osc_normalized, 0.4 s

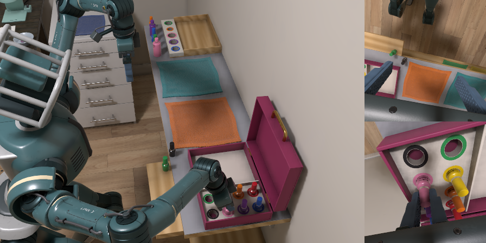R 576 -221 866, 38 0 -92, 0 100 0, 16. L 317 154 1156, 0 0 -100, 0 100 0, 110. Base. Camera 318 -872 1910, 12 70 -70, 99 -17 -1

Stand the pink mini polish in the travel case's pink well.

[0.001, -0.001, -0.033, 0.000, 0.000, 0.000, 0.81, 0.000, 0.000, 0.000, 0.000, 0.000, 0.000, -1.00, 0.000, 0.000, 0.000]
